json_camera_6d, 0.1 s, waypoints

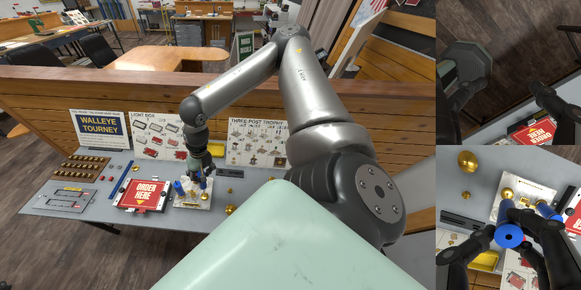R -68 124 597, -2 67 74, -95 22 -23, 29, tips 0 -24 144, 23 6 146, 0 23 147, -23 4 145. L -559 414 376, 0 66 75, -66 -56 49, 56, tips 0 37 145, 23 -95 136, 0 -36 147, -23 -95 136. Base. Camera 781, 0 -66 -75
{"right": {"position": [-0.068, 0.124, 0.597], "rotation": [0.317, 0.704, -0.635, -0.948, 0.222, -0.228], "gripper": 0.029, "thumb": [0.000, -0.024, 0.144], "index": [0.023, 0.006, 0.146], "middle": [0.000, 0.023, 0.147], "ring": [-0.023, 0.004, 0.145]}, "left": {"position": [-0.559, 0.414, 0.376], "rotation": [-0.747, 0.499, -0.438, -0.665, -0.561, 0.493], "gripper": 0.056, "thumb": [0.000, 0.037, 0.145], "index": [0.023, -0.095, 0.136], "middle": [0.000, -0.036, 0.147], "ring": [-0.023, -0.095, 0.136]}, "base": [0.000, 0.000, 0.000]}

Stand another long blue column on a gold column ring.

{"right": {"position": [-0.069, 0.155, 0.633], "rotation": [0.310, 0.707, -0.636, -0.951, 0.215, -0.224], "gripper": 0.014, "thumb": [0.000, -0.012, 0.141], "index": [0.023, -0.001, 0.143], "middle": [0.000, 0.010, 0.143], "ring": [-0.023, 0.004, 0.145]}, "left": {"position": [-0.559, 0.414, 0.377], "rotation": [-0.746, 0.502, -0.438, -0.666, -0.559, 0.494], "gripper": 0.055, "thumb": [0.000, 0.037, 0.145], "index": [0.023, -0.099, 0.132], "middle": [0.000, -0.035, 0.147], "ring": [-0.023, -0.099, 0.132]}, "base": [0.001, 0.000, -0.001]}
